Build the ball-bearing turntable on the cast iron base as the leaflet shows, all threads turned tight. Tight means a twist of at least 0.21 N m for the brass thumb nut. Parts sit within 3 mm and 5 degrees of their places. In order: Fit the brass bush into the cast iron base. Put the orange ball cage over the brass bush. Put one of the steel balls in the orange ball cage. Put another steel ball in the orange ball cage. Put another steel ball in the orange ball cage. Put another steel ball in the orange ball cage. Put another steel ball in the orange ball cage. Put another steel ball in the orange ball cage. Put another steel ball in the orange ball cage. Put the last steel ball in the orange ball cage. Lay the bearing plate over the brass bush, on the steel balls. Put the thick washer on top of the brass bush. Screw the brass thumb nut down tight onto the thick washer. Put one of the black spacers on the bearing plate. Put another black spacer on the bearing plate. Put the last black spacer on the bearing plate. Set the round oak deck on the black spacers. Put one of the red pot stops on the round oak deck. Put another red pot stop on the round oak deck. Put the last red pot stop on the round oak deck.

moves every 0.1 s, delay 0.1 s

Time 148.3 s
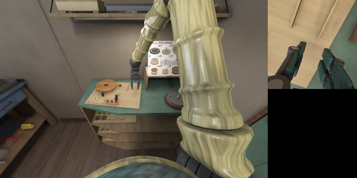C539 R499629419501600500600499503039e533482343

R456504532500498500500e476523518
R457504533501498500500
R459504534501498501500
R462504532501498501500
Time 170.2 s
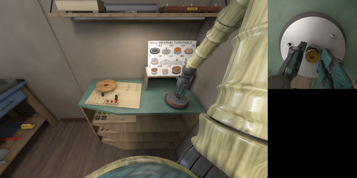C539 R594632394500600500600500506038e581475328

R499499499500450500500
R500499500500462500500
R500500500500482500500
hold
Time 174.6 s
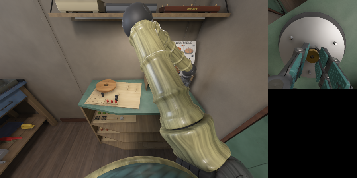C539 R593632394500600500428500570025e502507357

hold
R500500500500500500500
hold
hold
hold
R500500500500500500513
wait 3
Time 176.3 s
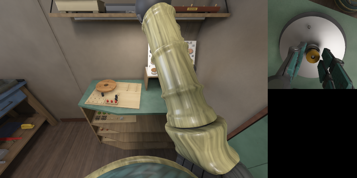C539 R594632394500600500401500485038e515495352

R500499499500450500500
R499499499500450500500
R499499500500450500500
R500499500500450501500
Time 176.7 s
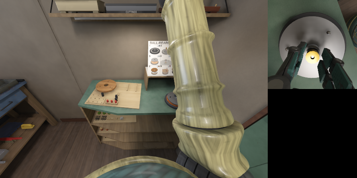C539 R594632394500600500439500421038e530485346

R500500500500449501500
R499500500501449500500
R499499500501450500500
R499499499500450500500
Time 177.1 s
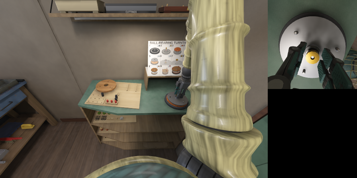C539 R594632394500600500512500401038e548478340

R500499500500450500500
R500500500500450500500
R500500499500450500500
R500499499500450500500
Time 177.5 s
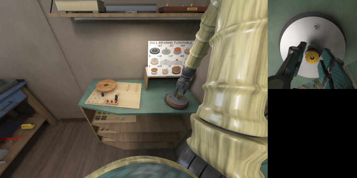C539 R594632394500600500577500436038e565475334

R499499500501450500500
R499499500501450500500
R499500500500450500500
R500500500500450500500
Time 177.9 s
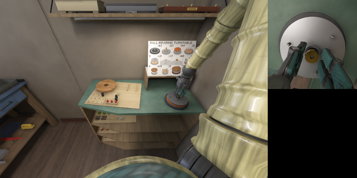C539 R594632394500600500600500508038e581475328

R500500499500451500500
R499499499500464500500
R499499500500484500500
hold
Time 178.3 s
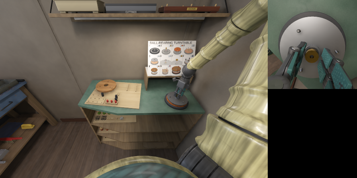C539 R594632394500600500577500564038e595478324

hold
hold
hold
R499499499500500500462
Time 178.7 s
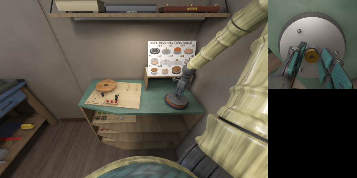C539 R594632394500600500577500564038e596478323

hold
R499500499
hold
R499500500501503500500
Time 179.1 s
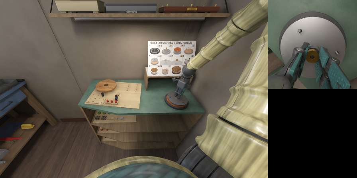C539 R594632394500600499576500564026e596478323

R499500500500521500500
R499500500500541500500
R499500500500549499500
R499500500499551499500
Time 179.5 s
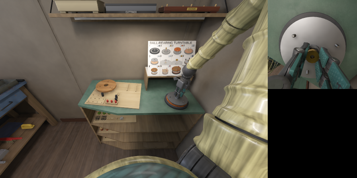C539 R594632394499600500596500529025e590476325

R500500500499551500500
R500500500499550500500
R500500500499550499500
R500500500499551499500
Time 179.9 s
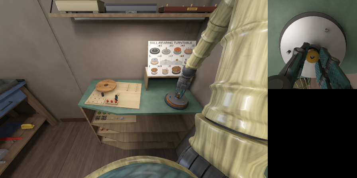C539 R594632394499600500589501454025e573475331

R499500500499551499500
R500500500499550499500
R500500500499550499500
R500500499499550499500
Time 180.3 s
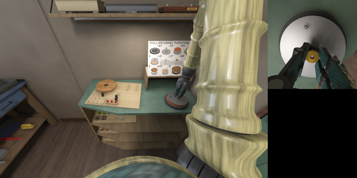C539 R594632394499600500532500405025e556476337

R500500499499550499500
R500500499499550499500
R500500499499550499500e460517515
R500500499499550499500
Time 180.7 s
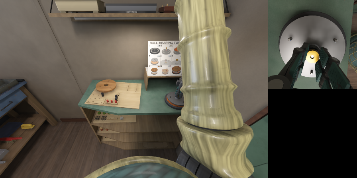C539 R593632394500600500457500410025e539481343

R500500499499550500500
R500500499499550500500
R500500499499550500500
R500500499499550499500
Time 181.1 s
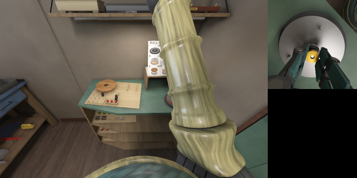C539 R593632394499600501407500464025e523489349

R500500499499550499500
R500500499499550499500
R500500499499550500500e469530512
R500500499499547500500
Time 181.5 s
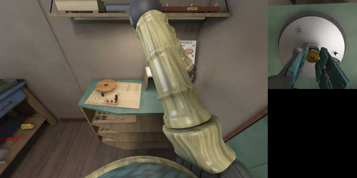C539 R593632394499600500408499539025e509500354

R500500499499529499500
hold
hold
R500500499500500500500
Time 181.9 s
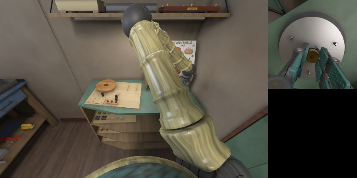C539 R593632394500600500427500569025e502507357

hold
R500500499500500500512
hold
hold
hold
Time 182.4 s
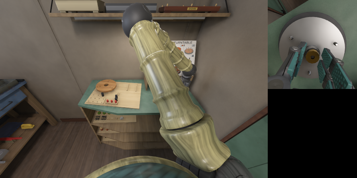C539 R593632394500600500427500569037e502507357

R500499500500497500500
R500499500500479500500
R500499500500460500500
R500500499500451500500e522477491
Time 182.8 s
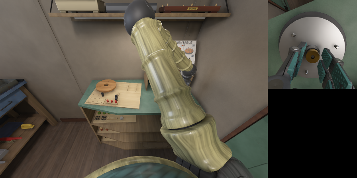C539 R594632394500600500414500551037e504505356

R500500499500450500500
R499499500500449500500
R499499500500449500500
R500499500501450500500
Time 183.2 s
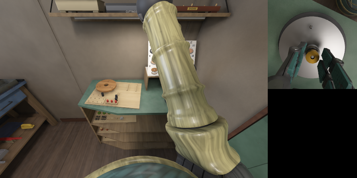C539 R594632394500600500403500477037e516494352

R499499500501450500500
R499499500500450500500
R499499500500450500500
R500500500500450500500
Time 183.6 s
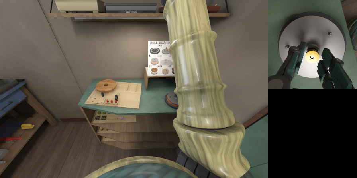C539 R594632394500600500446500416037e531484346

R500500499500450500500
R500499500500450500500
R499499500500450500500
R499499500500450500500
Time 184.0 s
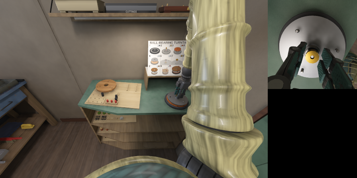C539 R594632394500600500519500402037e549478340

R499499500500450500500
R500500500501450500500
R500500499500450501500
R500499499500450500500
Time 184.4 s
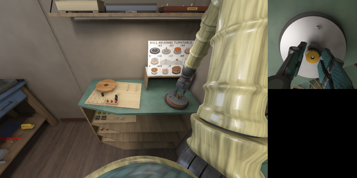C539 R594632394500600500582500443037e565475334

R499499500501450500500
R499500500500450500500
R500500500500450500500
R500500500500450500500
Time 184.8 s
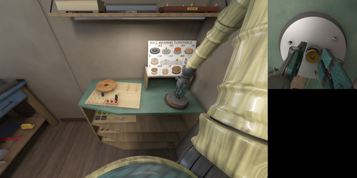C539 R594632394500600500599500516037e582475328

R499499499500454500500
R499499499501472500500
R499499499501490500500
hold
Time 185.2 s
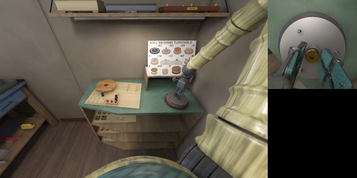C539 R594632394500600500577500564037e595477324

hold
R500500500500501500462
hold
hold
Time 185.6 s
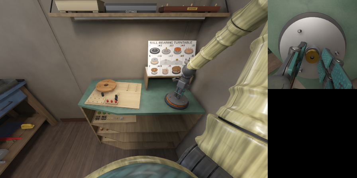C539 R594632394500600500577500564033e595478323

hold
R500499500500504500500
R500499500500521500500
R500499500499540500500
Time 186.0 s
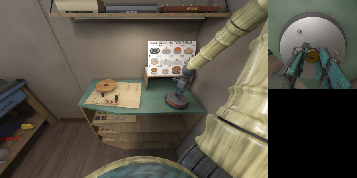C539 R594632394500600500580500559027e595477324

R500499500499549500500
R500499500499551500500
R500499500499551500500
R500499500499551499500
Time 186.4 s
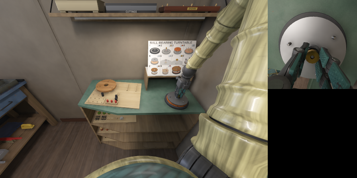C539 R594632394499600500600501491026e581475329

R500499500499551499500
R500499500499551499500
R500499499499550499500
R500499499499550499500
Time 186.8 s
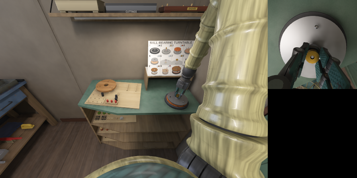C539 R594632394499600500565501424026e564475334

R500499499499551499500
R500499499499550499500
R499499500499550499500
R500499500499550499500
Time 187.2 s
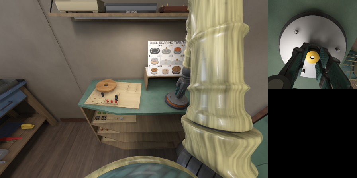C539 R594632394499600501494501400026e548478340

R500499500498550500500
R500499500499550500500
R500499500499550499500
R500499499499550499500
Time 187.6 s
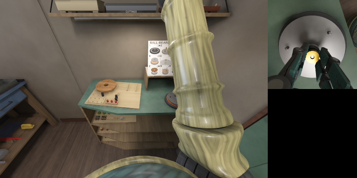C539 R593632394499600501427500432026e530485346

R500499500499551499500
R500499499499550499500
R500499499499550499500
R500499499500550499500
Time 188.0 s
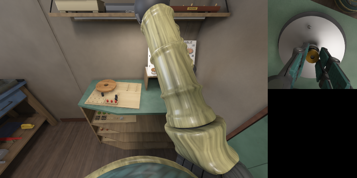C539 R593632394499600500400499502026e514496352

R500499499500550499500
R500499499499547500500
R500499499499529500500
R500499499500510499500
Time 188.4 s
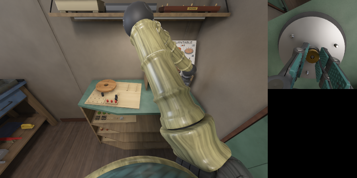C539 R593632394499600500425499566026e503506356

hold
hold
hold
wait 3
R500498499500500500512
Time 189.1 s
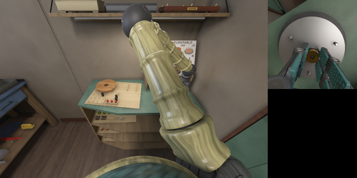C539 R593632394500600500428500569026e502507357

Re497503501
hold
hold
R500500499500488500500
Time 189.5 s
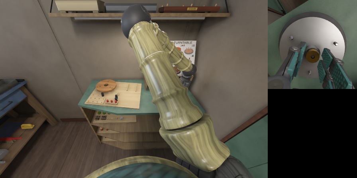C539 R593632394500600500428500569038e501508357

R500500499500468500500
R500500500500454500500
R499499500500450500500
R500499500500449500500e526476490
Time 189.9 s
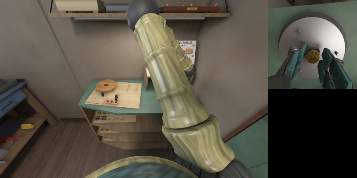C539 R593632394500600500403500525038e507502355

R500499500500450500500
R500500500500449500500
R499499500501450500500
R500499499501450500500
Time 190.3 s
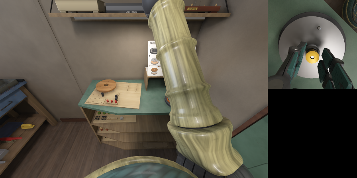C539 R594632394500600500413500450038e520491350

R500499499500450500500
R499499500500449500500
R499499501500449500500
R500499500500450500500
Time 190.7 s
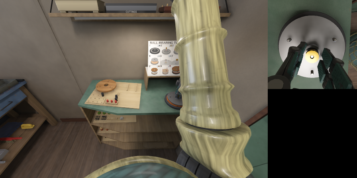C539 R594632394500600500472500404038e537482344

R500499499500450500500
R499499499501450500500
R500500500501450500500
R500500500500450500500
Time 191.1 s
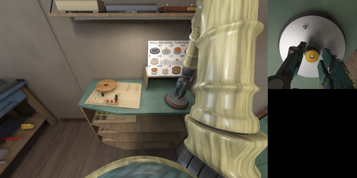C539 R594632394500600500547500412038e554476338

R499499500500450500500
R499499500500450500500
R500499499500450500500
R499499500500450500500
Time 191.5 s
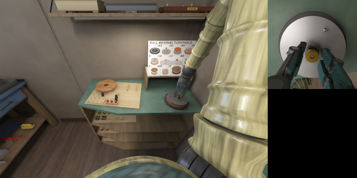C539 R594632394500600500595500469038e570475332

R500500500501450500500
R499500500501450500500
R499499499500450500500
R500499499500462500500
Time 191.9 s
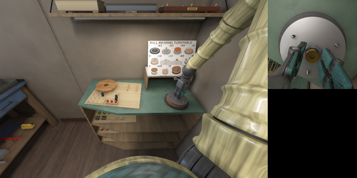C539 R594632394500600500590500544038e587476326

R500500500500481500500
hold
hold
R499499499
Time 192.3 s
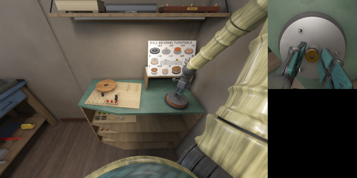C539 R594632394500600500575500566038e595477324

hold
R500499500500501500462
hold
R499500499
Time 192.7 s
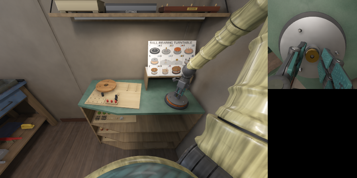C539 R594632394500600500576500565035e595477324

hold
R500500500500503500500
R500500499500523500500
R500500499500544500500
